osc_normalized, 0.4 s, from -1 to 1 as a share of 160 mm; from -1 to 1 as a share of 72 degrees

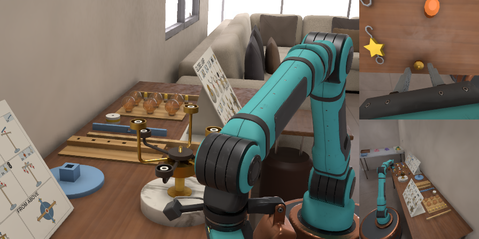R 145 876 44, 0 0 -100, 51 -86 0, 43. Base. Camera -48 1437 537, 42 -85 -32, -89 -45 2

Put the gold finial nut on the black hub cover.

[0.000, 0.005, -0.094, 0.000, 0.000, 0.000, 0.22, 0.000, 0.000, 0.000]
